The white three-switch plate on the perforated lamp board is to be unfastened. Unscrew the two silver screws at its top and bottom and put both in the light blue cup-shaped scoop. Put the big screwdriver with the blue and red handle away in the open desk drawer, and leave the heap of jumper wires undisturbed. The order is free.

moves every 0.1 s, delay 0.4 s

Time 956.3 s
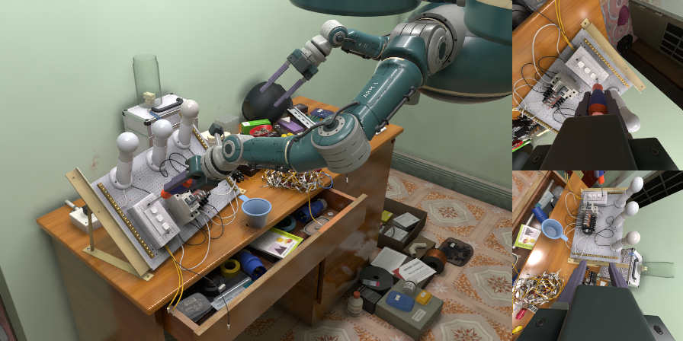C531 R510618552429569485431437535042e604592574 L454645479433564538428458444025e537587426

L500501502541459477500
L499501502541459477500
L499501502542459476500
L499501502541460477500
L499501502541460477500
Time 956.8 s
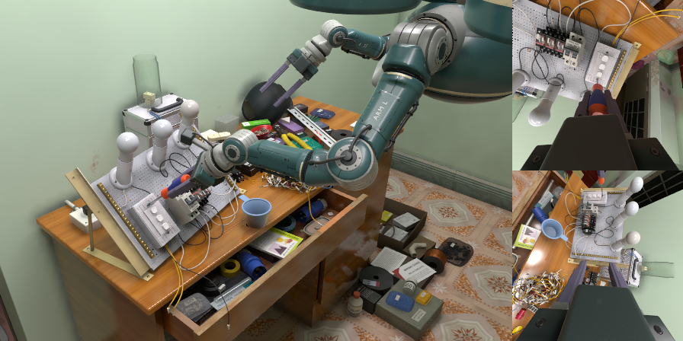C531 R510618552429569486431437535042e604592574 L454644479433565536487537408025e544601434

L499501502541459477500
L499500501542459477500
L498500501542459477500
L498500501542459477500
L498500501541459477500e496499521
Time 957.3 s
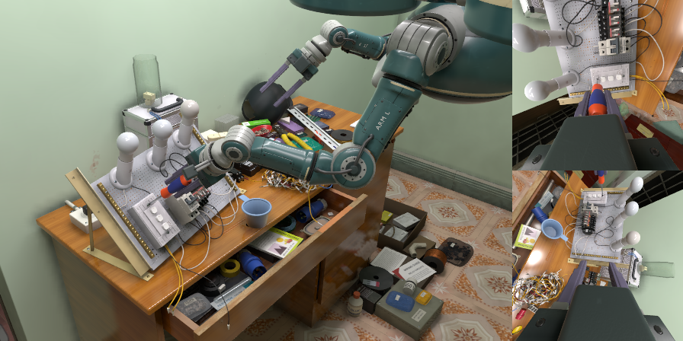C531 R510618552429569486431437535042e604592574 L454644479435567535562574474025e548610448

L499501501541460478500e497498509
L498501500542459478500
L498501500539462479500
L498500501525475486500
hold
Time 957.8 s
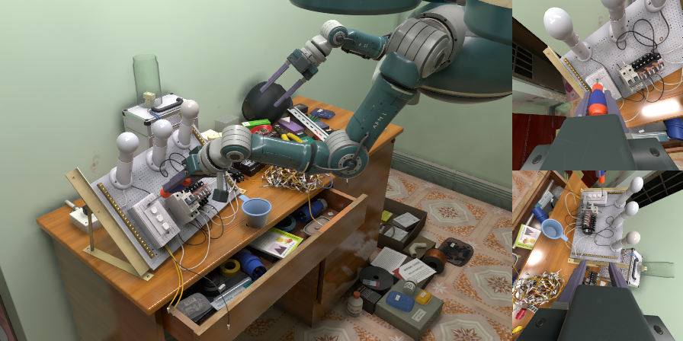C531 R510618552429569486431437535042e604592574 L454644479436568537568527568025e547612462

hold
hold
L501498499
L504497498497503502500
L504497498484516509500
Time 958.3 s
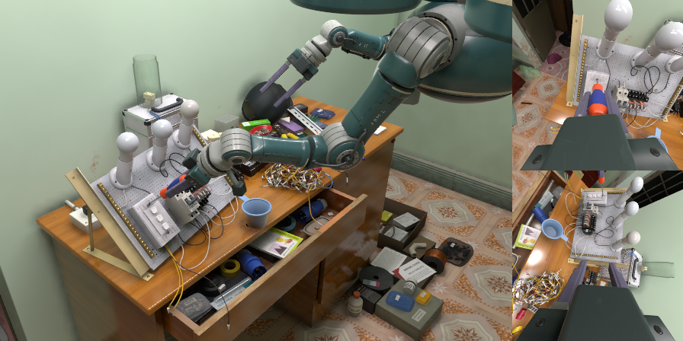C531 R510618552429569485431437535042e604592574 L454644479436567539532478592025e545611469

L502498499469531518500
L500499499461539522500
L500499500459541523500
L499499500460541523500
L500499501460541523500
L500500500459541523500
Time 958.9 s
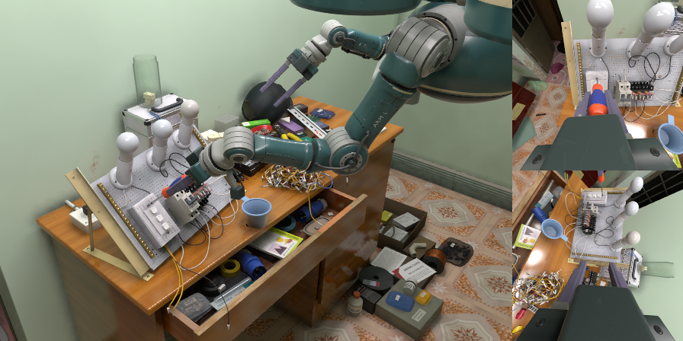C531 R510618552429569485431437535042e604592574 L455643478436567538553502585025e547612464

L500500500459541523500
L500500500460541523500
L501499500460541523500
L501499500460540522500
L500500500459541523500e491478472
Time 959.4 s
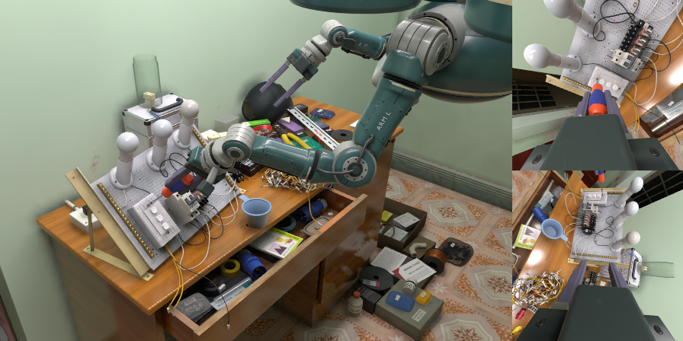C531 R510618552429569485431437535042e604592574 L455643478435567536573568505025e548610449

L500500501460541523500
L500500500459541523500
L500500500460541522500
L500500500460540522500
L500500499460540522500
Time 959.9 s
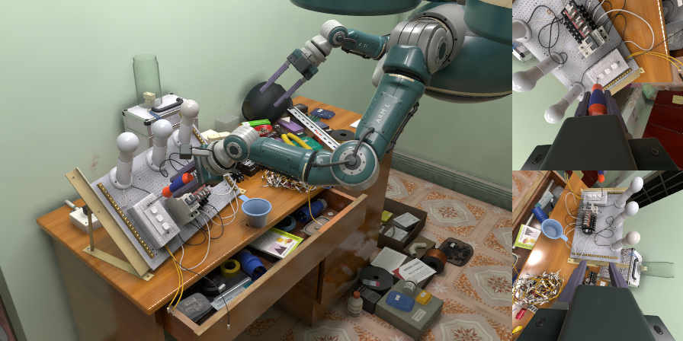C531 R510618552429569485431437535042e604592574 L455643479433566535513557419025e545602434

L501500500460541523500
L500499499459541523500
L500500499460541522500
L500500500459541522500
L499499499459541523500
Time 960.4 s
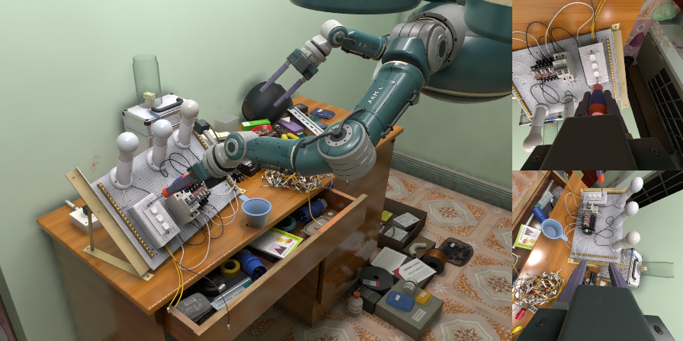C531 R510618552429569485431437535042e604592574 L455643479433564537440482422025e539589426

L500499500460540523500
L500500499460540522500
L500500500460540522500
L499499500459541523500
L500499500459541523500
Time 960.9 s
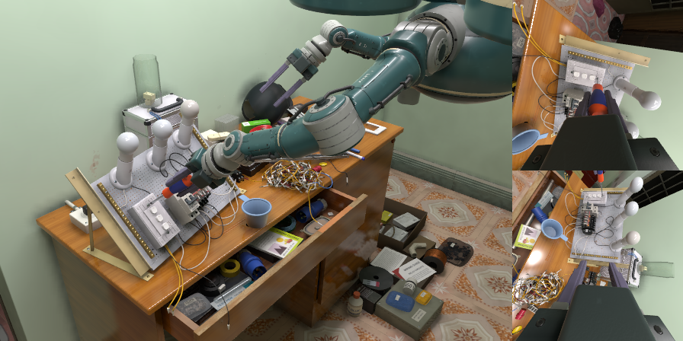C531 R510618552429569486431437535042e604592574 L455643478434564539434426512025e532577425

L500500500459541523500
L500500500459540522500
L500500500459540523500
L500499500459541523500
L500500501462539521500
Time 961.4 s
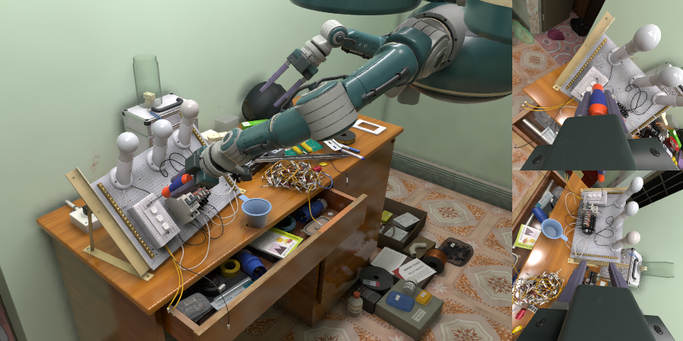C531 R510618552429569486431437535042e604592574 L455643478436566539503451587025e529572426

L498500501475525514500
L498502501490510506500
hold
L499500501500500500500
hold
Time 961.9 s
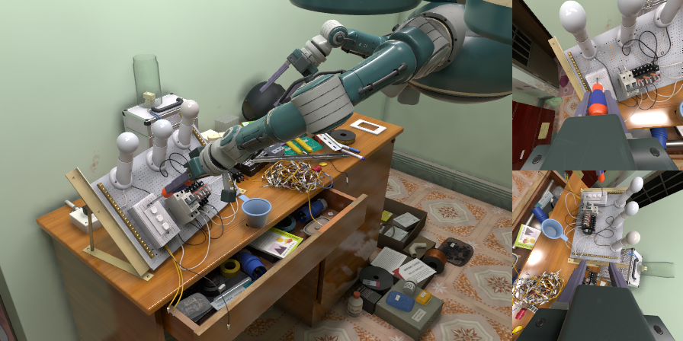C531 R510618552429569486431437535042e604592574 L455643478436567537569528567025e528570427

hold
hold
hold
L500500499
L499501500
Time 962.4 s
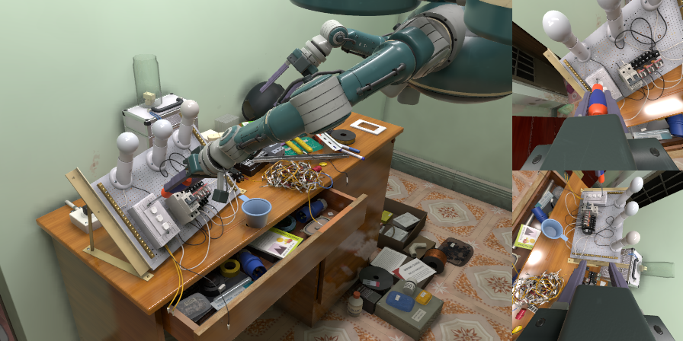C531 R510618552429569486431437535042e604592574 L454644479436567537573537558025e527571428

L498501501
L498502502
L498502501
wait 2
L499501501516484491500
L499501500532468482500
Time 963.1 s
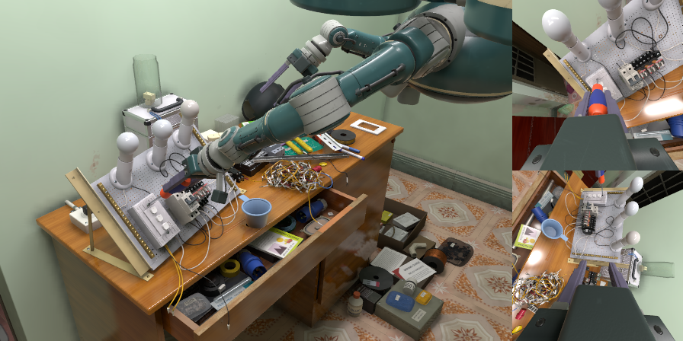C531 R510618552429569486431437535042e604592574 L454644479436567537573537558025e527571428

L499501500540460477500
L499501500541458477500
L499501501541458477500
L499501501541459477500
L499501500542459477500
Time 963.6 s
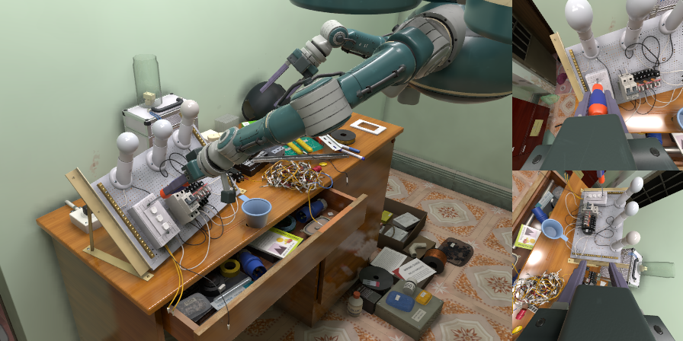C531 R510618552429569485431437535042e604592574 L454644479436567538556506582025e527572428

L499502500542458477500e504508499
L499502501542458477500
L499501501541459477500
L499501501541459477500
L499501501541458477500
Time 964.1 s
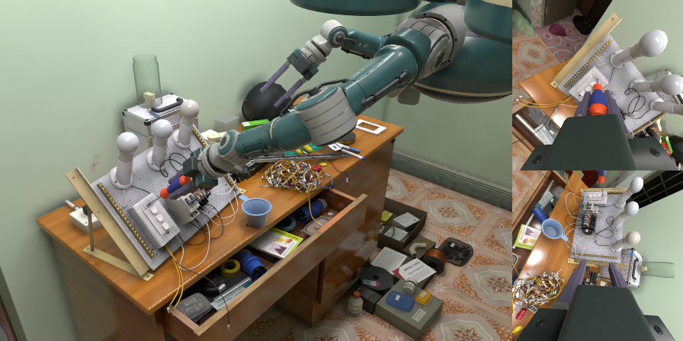C531 R510618552429569485431437535042e604592574 L454644479436565540479435573025e530575427

L499502501542458477500
L499502501542458477500
L499502501541459477500
L499501501541459477500
L500502501542458477500
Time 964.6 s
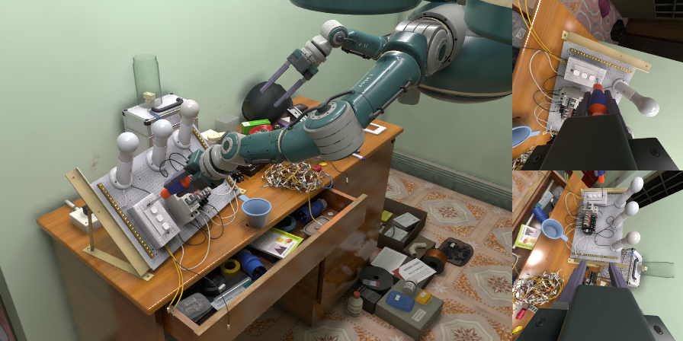C531 R510618552429569485431437535042e604592574 L454644479434565538426435482025e533581426

L500502501542458477500
L500501502541458477500
L499501502541459477500
L499501502542459476500
L499501501541459477500
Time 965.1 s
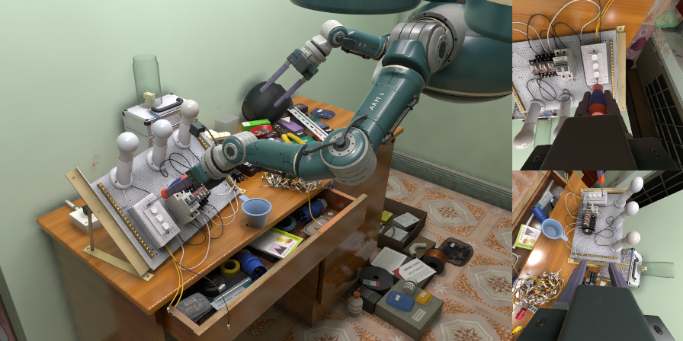C531 R510618552429569486431437535042e604592574 L454644479433564537457506410025e541595429

L499501502541459477500
L499501502541460477500
L499500501542459477500
L498500501542459477500
L498500501541459477500
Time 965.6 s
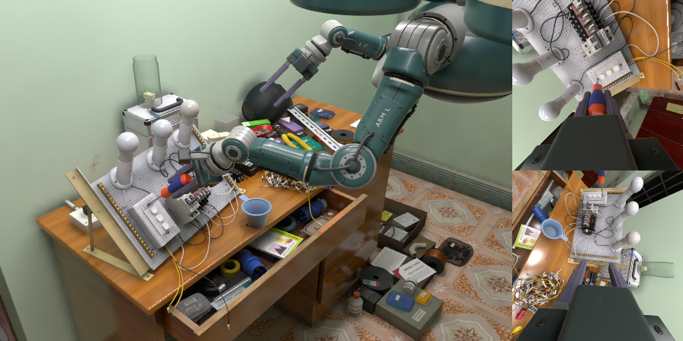C531 R510618552429569486431437535042e604592574 L454644479434566535537569438025e547607441

L498500501541460478500
L498501501541459478500e497500522
L498501500541459478500e497499510
L498500500541459477500e497499509
L498500500539461479500
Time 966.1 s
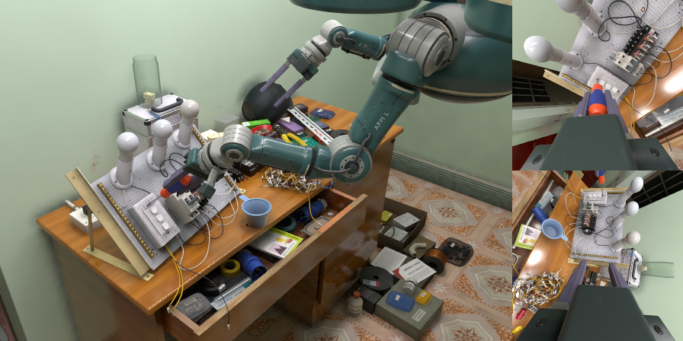C531 R510618552429569486431437535042e604592574 L454644479436568536577554534025e547612457

L498501501525475486500
L498501501511490495500
hold
hold
hold
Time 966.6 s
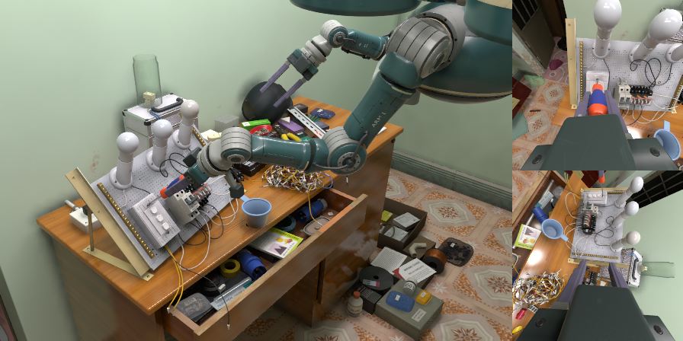C531 R510618552429569486431437535042e604592574 L454644479436567538536482591025e546612465

L501498500
L504497498497503502500
L504497498483516509500
L501498499469531517500
L500498500461539522500
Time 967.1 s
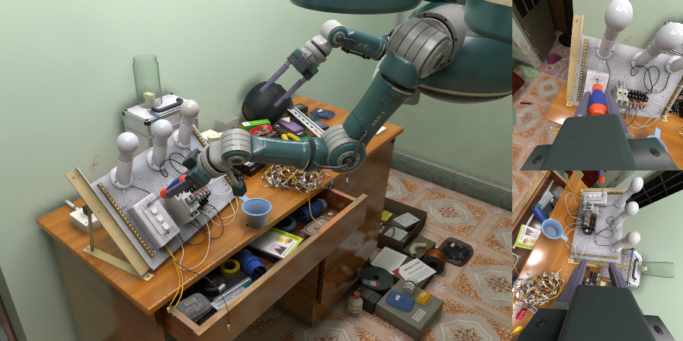C531 R510618552429569485431437535042e604592574 L454644478436566539532477592025e546611467

L500499500460541523500
L500499500460541523500
L500499500460541523500
L500499500460541523500
L500500501460541523500
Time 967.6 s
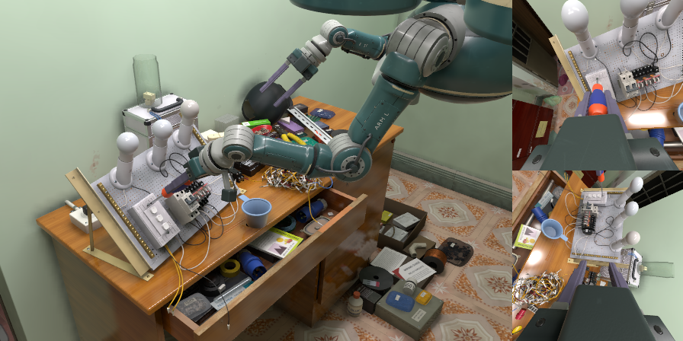C531 R510618552429569485431437535042e604592574 L455643478436567537568527568025e548612459

L500500500460541523500
L501500500459541523500
L501500500459541523500
L500500501460541523500
L500500500460541523500
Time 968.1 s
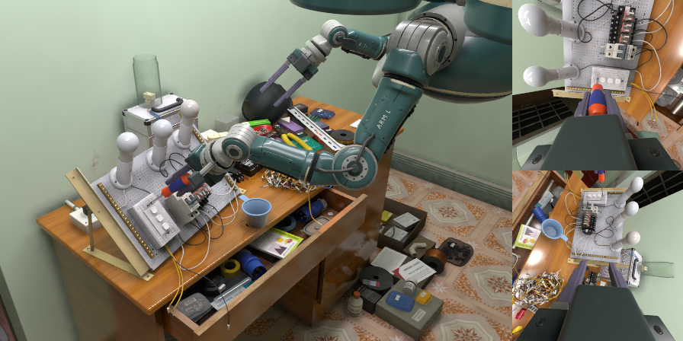C531 R510618552429569485431437535042e604592574 L455643478435567536562574474025e547609444

L500500499460540523500
L500500500460540522500e486470482
L500500500459541523500
L500499499459541523500
L501500500460541522500
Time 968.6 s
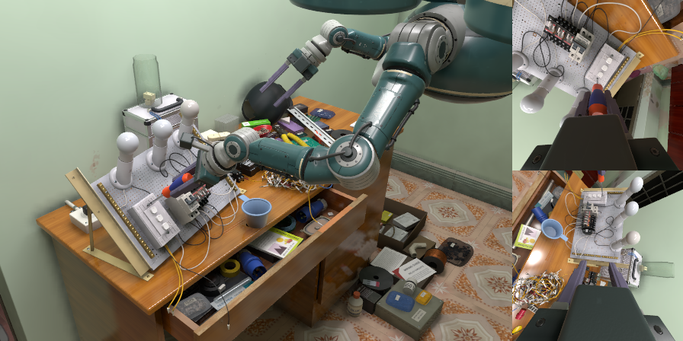C531 R510618552429569485431437535042e604592574 L455643478433565536488538408025e544599431

L500500500460541522500
L499499499460540523500
L500499499459540523500
L500500500459540522500
L499500500460540522500
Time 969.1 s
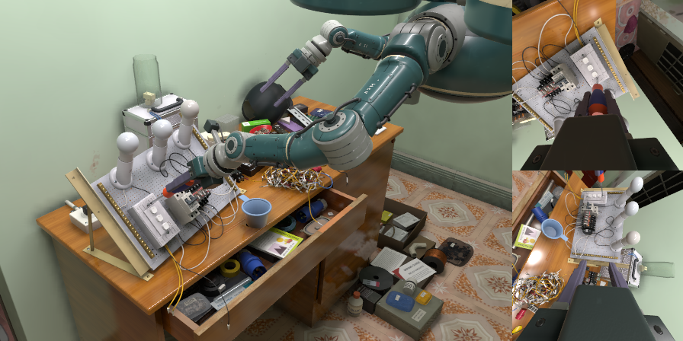C531 R510618552429569486431437535042e604592574 L455643478433564538428459444025e537585424

L499500499460540522500
L500500499459541522500
L500499500459541523500
L500499500460541522500
L501500500459541522500
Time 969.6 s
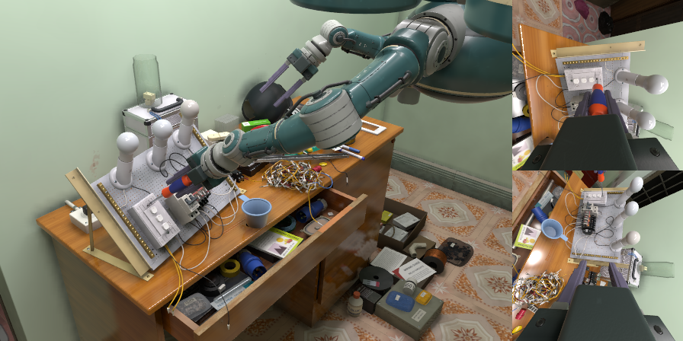C531 R510618552429569486431437535042e604592574 L455643478435565539449424541025e531576425

L500499500459541523500
L500500500459541523500
L500500500459541523500
L499500501462538522500
L499501501475525514500
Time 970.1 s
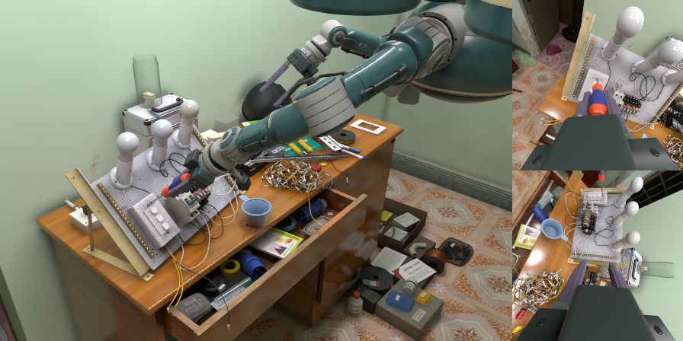C531 R510618552429569486431437535042e604592574 L455643478436567539527472592025e529571426

L498502502
L499501501
hold
hold
L498500500
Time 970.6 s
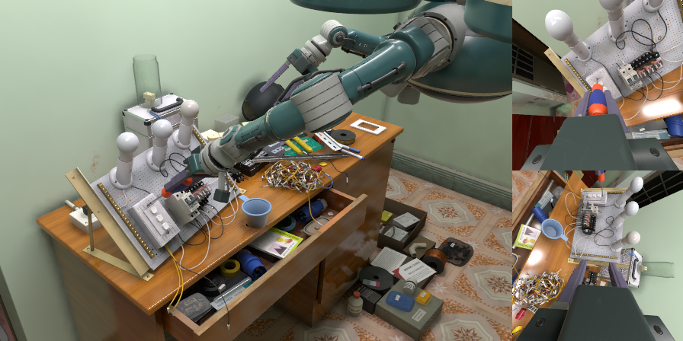C531 R510618552429569486431437535042e604592574 L455643478436567537573537558025e527570427

L497501501
L498502501
L498502502
hold
hold
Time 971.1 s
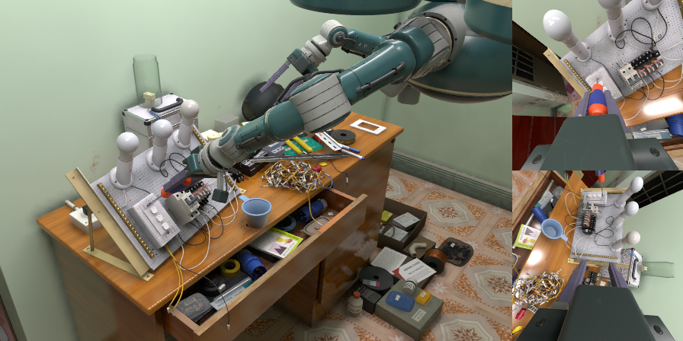C531 R510618552429569486431437535042e604592574 L454643478436567537573537558025e527570428

L501500501
L503499500
hold
L500500499
L498501501
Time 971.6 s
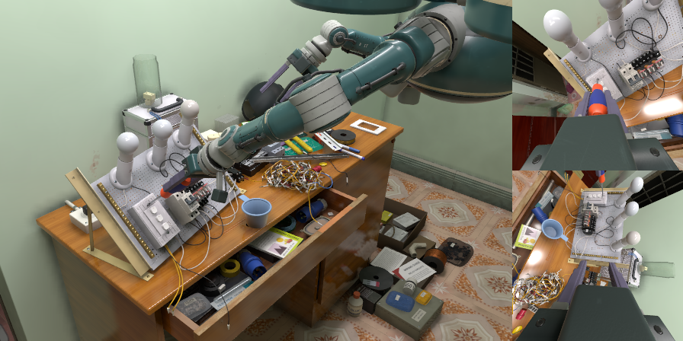C531 R510618552429569485431437535042e604592574 L454643479436568537573537558025e527570428

L497502502
hold
hold
hold
L499501500516484491500
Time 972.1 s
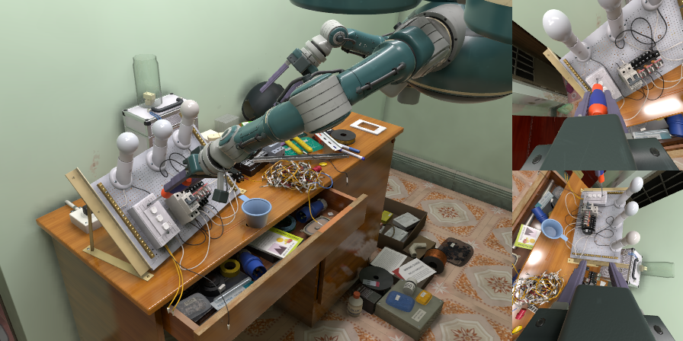C531 R510618552429569486431437535042e604592574 L454644479436567537573537558025e527570428

L499501500532468482500
L499501500540460478500
L499501500541459478500
L499501500541459477500
L499501500541459477500
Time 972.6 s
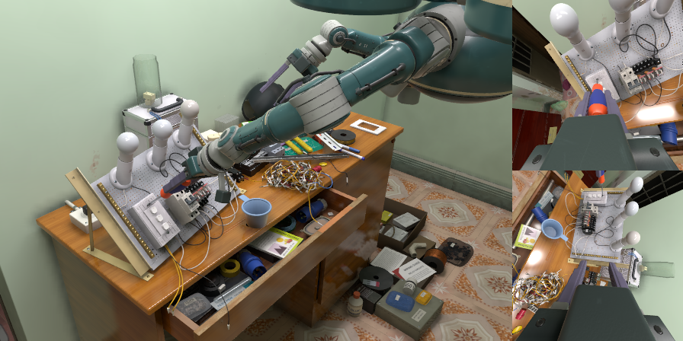C531 R510618552429569485431437535042e604592574 L454644479436567538566522572025e527571428

L499501501542458477500
L499501501542458477500
L499501500541459477500e504509499
L499501500542458476500
L499501501542458477500
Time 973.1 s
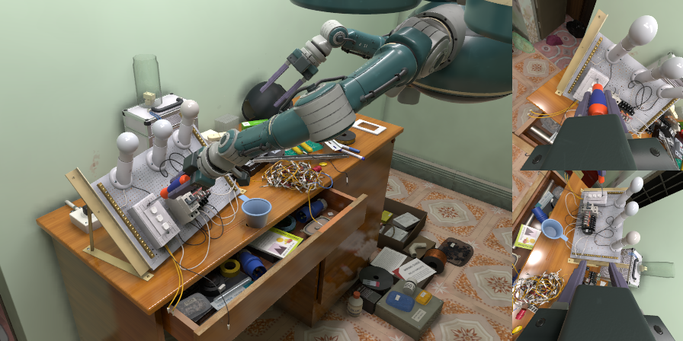C531 R510618552429569485431437535042e604592574 L454644479436566539496446584025e529574427

L500502501541458477500
L500502501541459477500
L500502501541459477500
L500502501542458477500
L500502501541459477500
